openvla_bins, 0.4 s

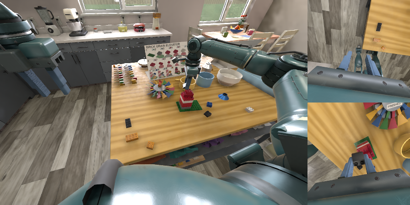R 187 -97 594, 1 73 68, 12 -68 73, 31. L -272 -33 288, -1 72 69, 98 -12 14, 41. Base. Head -20 44. Camera 1335, 0 -72 -69

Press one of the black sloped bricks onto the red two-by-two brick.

134 125 145 127 97 100 0 128 128 128 128 128 128 96 128 128 128 128 128
